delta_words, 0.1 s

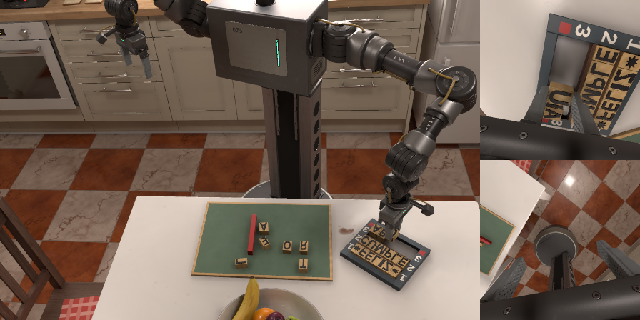R -407 807 1383, 0 100 0, -66 0 75, 110. L 335 1189 967, 0 100 0, -69 0 -72, 35. Camera 1999, -7 66 74, 99 10 0

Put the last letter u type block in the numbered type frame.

R right 0 L down 2 away 1 close 6
